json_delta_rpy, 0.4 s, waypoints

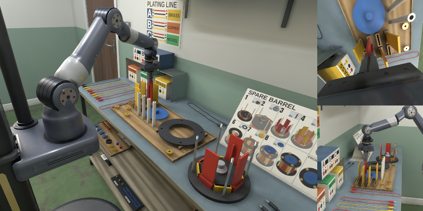R 616 190 187, 1 1 -100, -100 0 -1, 5. Base. Camera -72 -756 605, 56 70 -45, 79 -61 4

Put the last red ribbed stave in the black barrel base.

{"arm": {"position": {"x": -2.3, "y": -9.9, "z": 112.7}, "rotation": {"roll": 0.0, "pitch": 0.4, "yaw": 1.5}, "grip": 0.00}, "base": {"forward": 0.0, "left": 0.1, "turn_left": 0.0}}
